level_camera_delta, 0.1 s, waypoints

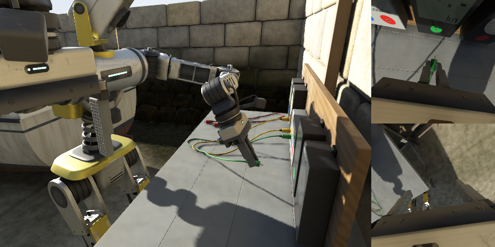R -148 130 222, 0 100 0, -66 0 -75, 110. L 166 325 547, 45 87 -21, -43 0 -91, 14. Base. Camera 422, -2 36 93, 100 4 0

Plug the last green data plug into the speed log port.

R500500501501500500500 L516514491499492499487 B499500500
